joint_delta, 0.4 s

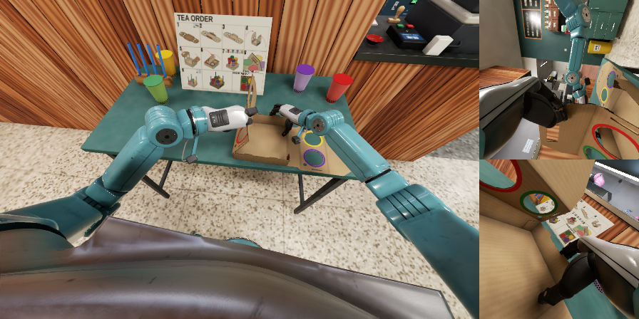R joints 52 20 -51 72 51 -35 -9, 639 -55 33, 26 22 -94, 71 62 34, 83, tips 16 -2 125, 21 96 125, 4 96 125. L joints 23 31 -26 131 50 -45 -47, 473 53 202, 72 -34 -60, 0 87 -50, 0, tips 13 -39 124, 21 -48 125, 2 -53 126. Torso joints 274. Base. Camera 146 13 533, 50 10 -86, 20 -98 0

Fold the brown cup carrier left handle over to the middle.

R498500496493511509486501t499498499i500499500m500500500 L443550449416734760307500t507464480i497525486m503517491 B500500500
